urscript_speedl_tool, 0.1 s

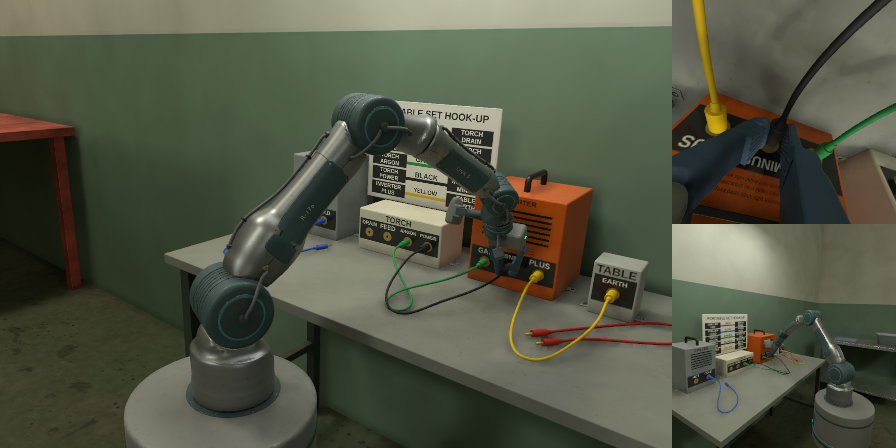R 427 488 1269, 27 86 43, -84 -1 54, 19. Base. Camera 1405, 1 29 96, 100 -2 0

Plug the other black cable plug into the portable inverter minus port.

speedl(in_tool([-0.024, 0.002, 0.016, 0.00, 0.00, 0.00]), a=5)
rq_move(255)
set_base([0.000, 0.000, 0.00])
